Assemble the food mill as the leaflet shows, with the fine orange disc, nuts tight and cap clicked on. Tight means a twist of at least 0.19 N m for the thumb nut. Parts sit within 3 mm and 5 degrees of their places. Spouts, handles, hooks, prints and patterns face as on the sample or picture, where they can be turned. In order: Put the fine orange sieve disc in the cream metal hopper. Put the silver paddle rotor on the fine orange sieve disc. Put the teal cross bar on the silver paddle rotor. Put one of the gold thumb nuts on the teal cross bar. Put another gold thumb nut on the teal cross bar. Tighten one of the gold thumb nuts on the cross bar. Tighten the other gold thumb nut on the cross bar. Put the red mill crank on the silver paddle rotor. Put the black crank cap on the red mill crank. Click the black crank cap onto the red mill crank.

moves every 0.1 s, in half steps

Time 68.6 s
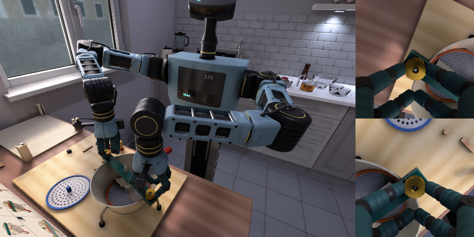C530 R450601358500600500492500600020t519482630i519518631m481506626r481493626e417535426 L490602323500600500403500524020t519519630i519483631m481494627r481506627e566553331

R496498478500664500500t500510496i500482492m500496498r500504498 L523498490500664500500t500489497i500518493m500505498r500495498
R490498479501664503500e512486481 L519498485499664502500t500490497i500517493
R486498484501664503500e510486485 L516498481499664502500m500504498r500496498
R482496486501664503500e510482489 L511498479499666502500t500492497i500516494m500503499r500497499
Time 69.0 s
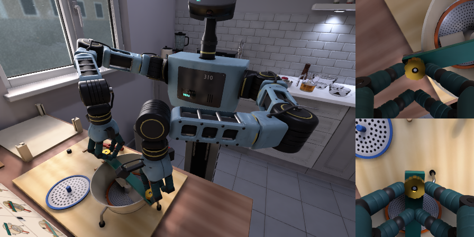C530 R449602354500600500572500570020t519482630i519518630m481506626r481493626e419534424 L492602321500600500456499590020t519518630i519483631m481494627r481506627e569553330

R480498492500664500500t500513496i500479492m500493497r500507497 L505498478499666502500t500492498i500514495m500502500r500498500
R477496497500664500500t500514495i500479491m500493496 L500498478500666500500t500493498m500501500r500499500
R476496503500664500500t500515495i500477491m500491496r500509496 L495498479500664500500i501513496m500501500r500499500
R478498509499666502500 L490498481497664501500t500494498i501512496m500499500r500501500
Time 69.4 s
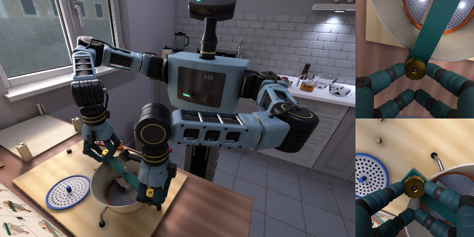C530 R445601353501600500599499490020t518482630i519518630m481505626r481494626e419532424 L492602317500600501541499591020t519519631i519482631m481493628r481507628e568552330

R480498512499658502500t500511497i500483494m500494498r500506498e501484512 L486498484499658502500t500496499i501508497
R487498511499618502500t500503499i500494498m500498499r500502499e501488507 L489498490499620502500t500499500i500503499m500501500r500499500
R494498508500564500500t500499500i500501500m500501500r500499500 L495498497500566500500t500501500i500499500m500499500r500501500
R504498500500484500500t500497500i500503500m500503500r500497500 L504498505500486500500t500503500i500497500m500497500r500503500
